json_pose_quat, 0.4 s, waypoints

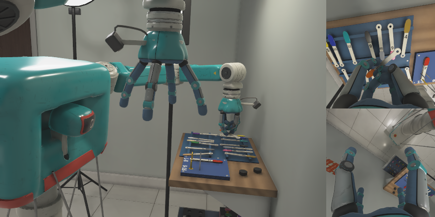R 405 -141 257, 0 0 -100, 0 100 0, 126, tips 0 -73 123, 72 0 123, 0 72 123, -72 0 123. L 500 391 69, 2 0 -100, 71 -70 1, 0, tips 0 -12 106, 10 0 123, 0 16 78, -10 0 123. Base. Camera 546 -604 355, -28 94 -21, 96 29 3
{"right": {"position": [0.405, -0.141, 0.257], "rotation": [0.002, 0.000, -1.000, 0.000], "gripper": 0.126, "thumb": [0.000, -0.073, 0.123], "index": [0.072, 0.000, 0.123], "middle": [0.000, 0.072, 0.123], "ring": [-0.072, 0.000, 0.123]}, "left": {"position": [0.500, 0.391, 0.069], "rotation": [0.002, 0.923, 0.385, 0.010], "gripper": 0.000, "thumb": [0.000, -0.012, 0.106], "index": [0.010, 0.000, 0.123], "middle": [0.000, 0.016, 0.078], "ring": [-0.010, 0.000, 0.123]}, "base": [0.000, 0.000, 0.000]}

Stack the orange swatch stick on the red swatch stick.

{"left": {"position": [0.482, 0.338, 0.068], "rotation": [0.003, 1.000, 0.014, 0.001], "thumb": [0.000, -0.014, 0.104], "index": [0.005, 0.000, 0.121], "middle": [0.000, 0.017, 0.079], "ring": [-0.005, 0.000, 0.121]}}
